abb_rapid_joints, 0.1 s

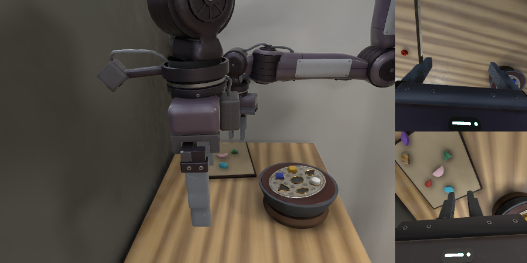R joints -5 2 -3 103 14 -98 97, 424 -233 116, -1 0 -100, -95 31 1, 23. L joints 100 40 -114 99 -72 5 148, 486 194 259, 0 0 -100, 0 -100 0, 110. Torso joints 945. Base. Camera 458 473 461, 10 -90 -42, -99 -8 -7
T_ROB_R: MoveAbsJ [-5.0,2.0,-2.6,103.1,14.2,-98.5,96.6], vmax, fine, tool0;
T_ROB_R: g_MoveTo 23.0;
T_ROB_L: MoveAbsJ [100.4,40.1,-114.0,98.9,-71.7,5.1,148.0], vmax, fine, tool0;
T_ROB_L: g_MoveTo 110.0;
Set_torso [945.4];
Set_base [0.0,0.0,0.0];

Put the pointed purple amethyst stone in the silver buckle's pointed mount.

T_ROB_R: MoveAbsJ [-0.2,1.7,3.9,96.5,14.0,-96.6,93.1], vmax, fine, tool0;
